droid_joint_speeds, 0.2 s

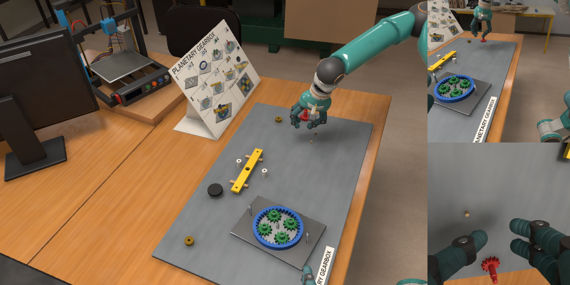R joints 83 111 -55 126 82 -76 49, 454 -429 839, 25 -23 -94, 96 -4 26, 22, tips 0 -20 146, 12 19 146, -12 19 147. L joints 41 45 25 125 -58 89 -129, 374 170 958, -4 -96 -26, -100 5 -5, 126, tips 0 75 145, 12 -74 147, -12 -74 147. Torso joints 337. Base. Camera 474 504 1575, 22 -73 -65, -97 -20 -12

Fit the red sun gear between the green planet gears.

[-0.29, 0.58, -0.25, -0.15, -0.10, 0.72, -0.38, 0.83, 0.000, 0.000, 0.000, 0.000, 0.000, 0.000, 0.000, 0.000, 0.000, 0.00, 0.00, 0.00, 0.00, 0.00, 0.00, 0.00, 0.00, 0.000, 0.000, 0.000, 0.000, 0.000, 0.000, 0.000, 0.000, 0.000, 0.000, 0.000, 0.000, 0.00]
